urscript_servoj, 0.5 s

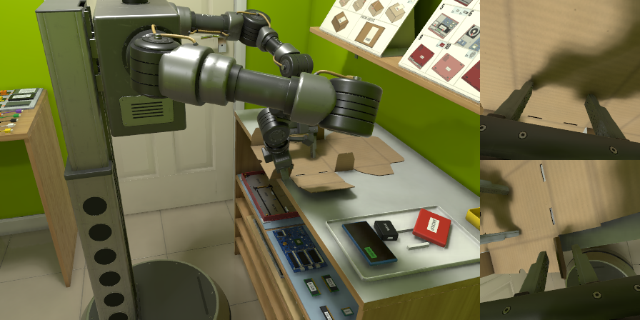R joints 84 33 -113 132 -49 -41 0, 418 -120 41, 33 35 -88, -4 -92 -38, 36. L joints 85 9 -108 85 -52 2 74, 521 -12 18, -2 -33 -94, 100 -4 0, 79. Torso joints 725. Base. Camera 15 -1040 633, 25 84 -49, 96 -27 1
servoj([1.4673, 0.5769, -1.9703, 2.3039, -0.8553, -0.7170, 0.0001]) # right
rq_move(171) # right
servoj([1.4818, 0.1535, -1.8908, 1.4845, -0.9046, 0.0373, 1.2918]) # left
rq_move(71) # left
set_torso([0.725])
set_base([0.000, 0.000, 0.0000])

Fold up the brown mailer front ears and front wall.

servoj([1.6080, 0.2835, -1.9625, 2.1558, -1.0430, -0.4485, 0.2753]) # right
servoj([1.4616, 0.1479, -1.9105, 1.4627, -0.8769, 0.0319, 1.2740]) # left
rq_move(69) # left
set_base([0.000, 0.000, 0.0006])
